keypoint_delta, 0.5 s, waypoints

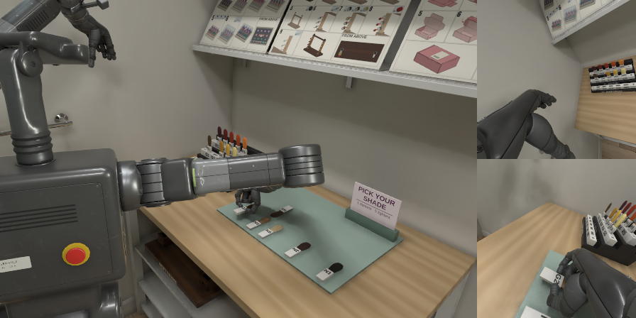R 35 620 996, -28 94 -20, -62 -2 78, 10, tips 18 30 106, 17 65 107, 7 45 62, -10 43 56, -22 42 51. L -422 141 1093, 1 100 8, -20 8 -98, 96, tips 15 12 123, 21 -106 124, 4 -106 125, -13 -107 122, -28 -104 102. Base. Camera 650, 1 39 92, 100 -3 0

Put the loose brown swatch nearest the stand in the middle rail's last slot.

R481478521513507519525508504t501506497i501493497m500500500r500500500l500500500 L500500500 B500500500
